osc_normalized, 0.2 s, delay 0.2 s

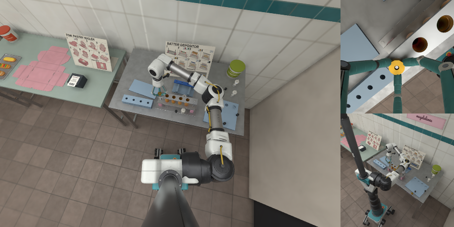R 560 78 179, 0 0 -100, -100 -9 0, 22, tips 0 -18 197, 14 8 198, -14 9 198. Base. Head 0 69. Camera 38 -7 1095, 36 0 -93, 0 -100 0

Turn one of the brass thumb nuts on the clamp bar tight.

[0.000, 0.000, 0.000, -0.004, 0.006, -0.333, 0.66, 0.000, 0.000, 0.000, 0.000, 0.000, 0.000, -0.005, -0.006, -0.001, 0.000, 0.000, 0.000, 0.000, 0.000]
